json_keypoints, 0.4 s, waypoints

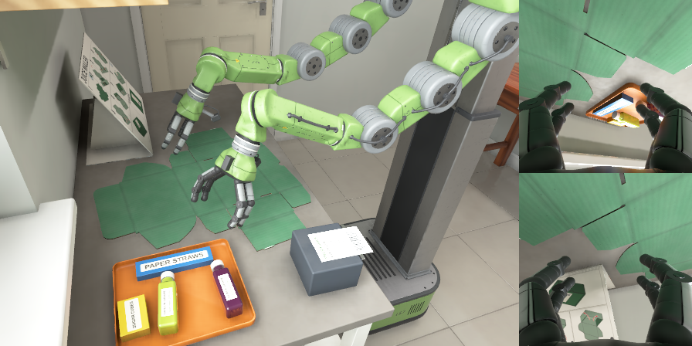R 798 -108 925, 50 -5 -86, 24 97 9, 100, tips 18 -58 146, 18 58 147, -18 58 147, -18 -58 147. L 744 234 925, 47 20 -86, -53 84 -9, 100, tips 18 58 147, 18 -58 146, -18 -58 147, -18 58 146. Base. Camera 875 870 1506, -27 -76 -59, -95 32 3
{"right": {"points": [737.9, -102.3, 1028.8, 783.9, -165.7, 920.0, 812.9, -50.1, 930.6], "thumb": [18.4, -57.8, 146.3], "index": [18.4, 57.8, 146.6], "middle": [-18.4, 57.8, 146.6], "ring": [-18.4, -57.8, 146.6]}, "left": {"points": [688.2, 210.1, 1028.3, 712.3, 284.9, 919.6, 775.8, 183.7, 930.2], "thumb": [18.4, 57.9, 146.6], "index": [18.4, -58.0, 146.4], "middle": [-18.4, -58.1, 146.8], "ring": [-18.4, 58.0, 146.4]}, "base": [0.0, 0.0, 0.000]}

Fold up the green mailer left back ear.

{"right": {"points": [738.2, -101.9, 998.5, 784.1, -165.6, 889.7, 813.2, -49.7, 900.3], "thumb": [18.4, -58.0, 146.3], "index": [18.4, 58.1, 146.5], "middle": [-18.4, 58.1, 146.5], "ring": [-18.4, -58.1, 146.5]}, "left": {"points": [678.7, 200.5, 993.0, 711.1, 280.0, 889.8, 773.1, 177.3, 900.5], "thumb": [18.4, 58.0, 146.6], "index": [18.4, -58.4, 146.2], "middle": [-18.4, -58.4, 146.5], "ring": [-18.4, 58.5, 146.2]}, "base": [0.0, 0.2, 0.000]}
